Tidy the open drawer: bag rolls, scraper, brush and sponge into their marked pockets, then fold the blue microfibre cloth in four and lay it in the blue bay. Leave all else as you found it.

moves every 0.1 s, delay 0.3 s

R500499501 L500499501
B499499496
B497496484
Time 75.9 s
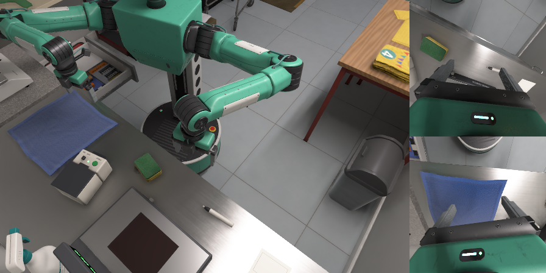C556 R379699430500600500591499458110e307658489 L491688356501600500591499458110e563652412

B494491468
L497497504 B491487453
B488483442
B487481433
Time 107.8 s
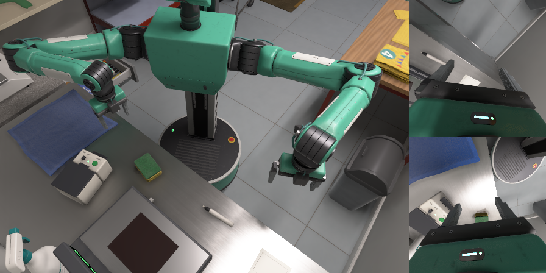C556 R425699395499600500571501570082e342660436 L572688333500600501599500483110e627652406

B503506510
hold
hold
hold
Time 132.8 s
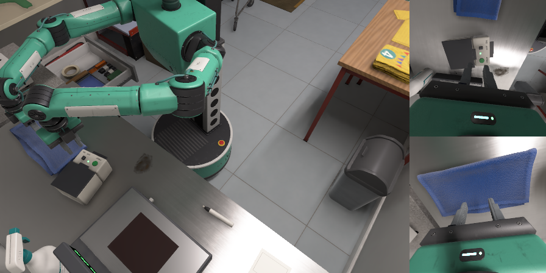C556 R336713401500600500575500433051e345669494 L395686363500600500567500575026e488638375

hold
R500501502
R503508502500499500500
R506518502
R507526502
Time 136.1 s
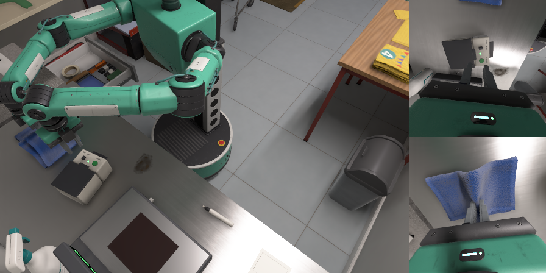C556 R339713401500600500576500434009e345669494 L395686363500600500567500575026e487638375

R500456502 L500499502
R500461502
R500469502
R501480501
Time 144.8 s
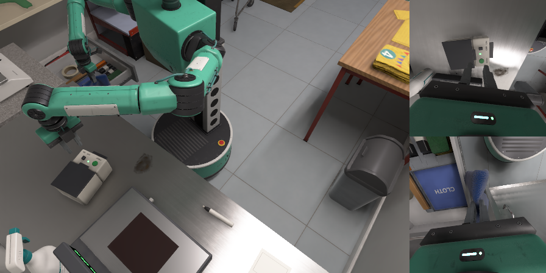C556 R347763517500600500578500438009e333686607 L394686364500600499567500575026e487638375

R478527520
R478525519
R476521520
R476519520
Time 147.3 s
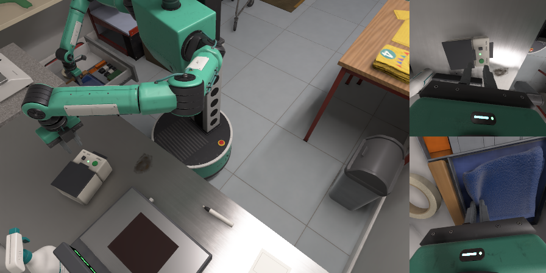C556 R302804554500600500578500438009e340690617 L394686364500600499567500575026e487638375

hold
R501496500
R501487500
R502474500
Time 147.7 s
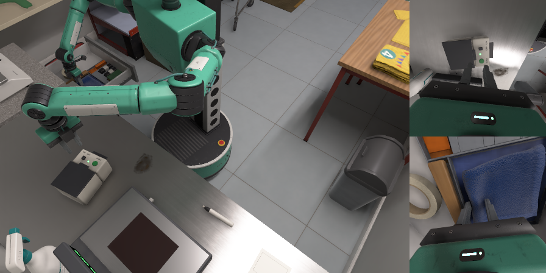C556 R302804554500600500578500437034e340690616 L394686364500600499567500575026e487638375

R504461501
R507453503
R512449505
R517450508
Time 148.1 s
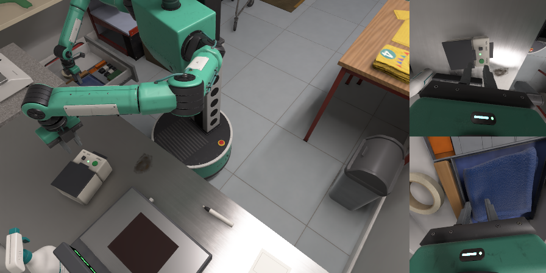C556 R302797554500600500578500437034e341688619 L394686364500600499567500575026e487638375

R521453510
R523454511
R524455511
R523457511
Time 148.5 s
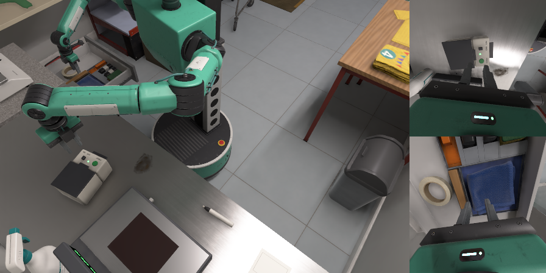C556 R308776556500600500578500437034e349683629 L394686364500600499567500575026e487638375

R519466509e519499516
R514476506 Le497497502
R507488503
R502495501 L501499500500500500500
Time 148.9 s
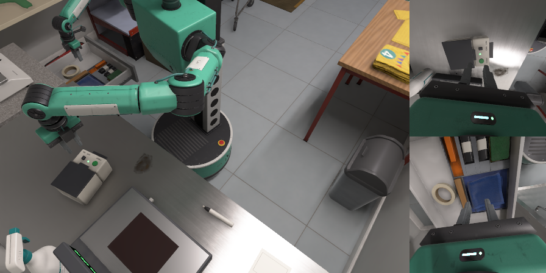C556 R317759561500600500578500437034e361679639 L394686364500600499567500575026e487638375

R501499500
hold
hold
hold
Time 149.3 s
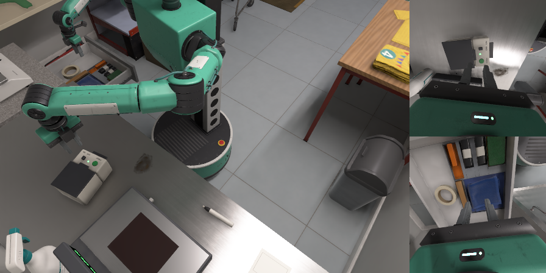C556 R319754562500600500578500437034e365679642 L394686364500600500567500575026e487638376

hold
hold
hold
hold
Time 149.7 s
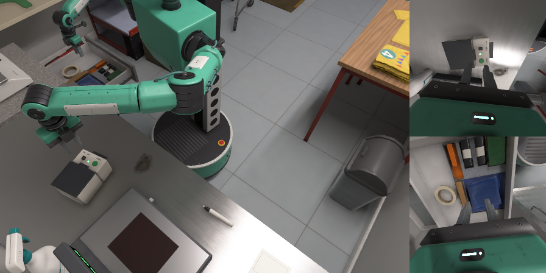C556 R319754562500600500578500437034e365679642 L394686364500600500567500575026e487638376

hold
hold
hold
hold
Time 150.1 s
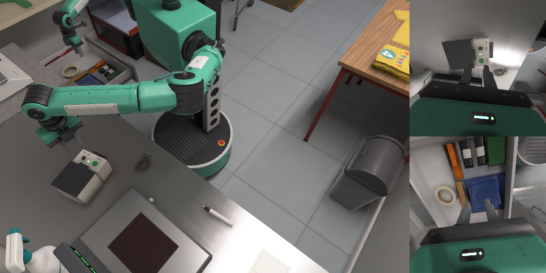C556 R319754562500600500578500437034e365679642 L394686364500600500567500575026e487638376

done
